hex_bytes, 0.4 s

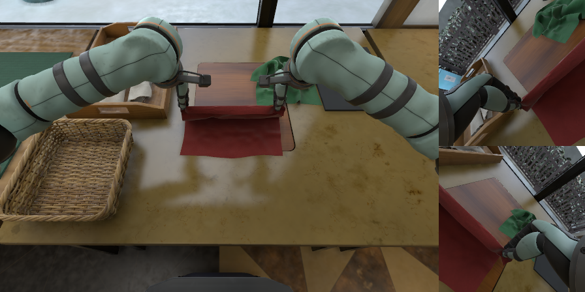R 140 392 362, -1 99 -15, 1 15 99, 0, tips 11 30 105, 15 40 104, 5 40 106. L -88 393 365, 0 99 -15, 0 -15 -99, 0, tips 13 -34 105, 19 -41 105, 5 -39 106. Base. Head 0 43. Camera 486, 0 85 52, 100 0 0

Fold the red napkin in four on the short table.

8056FC8E39687FF803FFF80080080080080080080080080080890F8E667D801804FFF800800800800800800800800800800800800800800
